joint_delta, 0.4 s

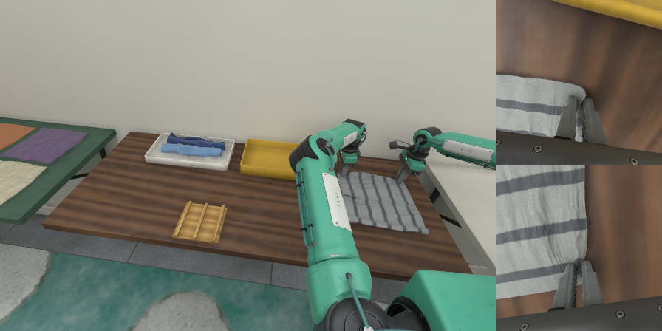R joints 103 20 -119 61 -64 72 -52, 760 -162 14, 2 9 -100, 100 -8 1, 8. L joints 101 7 -119 49 -59 73 -56, 776 64 14, 1 -9 -100, 100 -1 2, 8. Torso joints 471. Base. Camera -92 421 698, 78 4 -62, 8 -100 4

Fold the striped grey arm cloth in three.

R501505498514497495507495 L501505499514498495507495 B500500500
